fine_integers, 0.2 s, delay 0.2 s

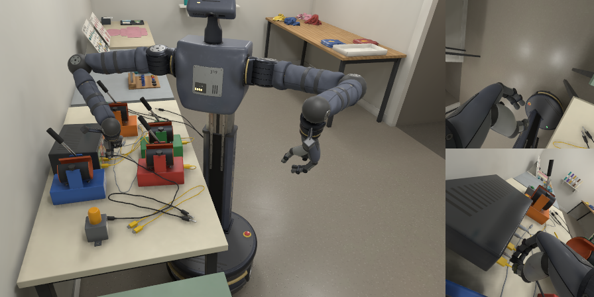R 242 -415 892, 5 -10 -99, -89 -45 0, 10, tips 15 34 124, 23 60 125, 6 60 125, -10 43 55, -22 42 51. L 441 372 1132, -23 -63 -74, 14 -78 62, 28, tips 15 -25 125, 24 -68 126, 6 -68 126, -10 -40 66, -22 -39 59. Base. Camera 1341 370 1711, -83 -20 -52, -26 97 4
24236,-41477,89153,26199,-16154,1554,1027,1478,3444,12431,2319,5989,12512,600,5952,12472,-979,4330,5547,-2204,4162,5062,44113,37167,113231,24367,663,-3451,2765,1454,-2541,12469,2386,-6825,12553,623,-6788,12563,-972,-4009,6612,-2158,-3942,5913,0,0,0

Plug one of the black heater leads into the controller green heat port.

24391,-41901,89185,26202,-16154,1557,0,2078,7343,10332,1969,3889,11612,500,4101,11472,-979,4330,5647,-2104,4162,5162,44115,37177,113228,24375,678,-3433,2753,1464,-2512,12475,2384,-6831,12551,621,-6794,12560,-979,-4041,6538,-2117,-3963,5841,-19,0,-3
